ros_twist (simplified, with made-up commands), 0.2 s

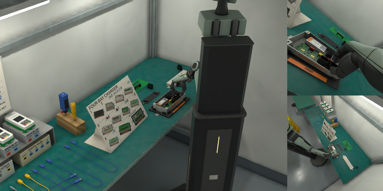R 479 102 63, 0 2 -100, 62 78 1, 28, tips 20 36 147, 30 83 150, 8 84 149, -13 50 73. Base. Camera -1705 514 1428, 85 -7 -53, -8 -100 0

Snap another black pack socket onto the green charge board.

twist: {linear: {x: 0.003, y: 0.000, z: 0.063}, angular: {x: 0.00, y: 0.00, z: 0.00}}
gripper: {position: 0.043}
thumb: {thumb_x: -0.001, thumb_y: -0.021, thumb_z: 0.001}
index: {index_x: 0.004, index_y: -0.007, index_z: 0.000}
middle: {middle_x: 0.000, middle_y: -0.008, middle_z: -0.001}
ring: {ring_x: 0.000, ring_y: -0.006, ring_z: 0.021}
cmd_vel: {linear: {x: 0.000, y: 0.000}, angular: {z: 0.00}}
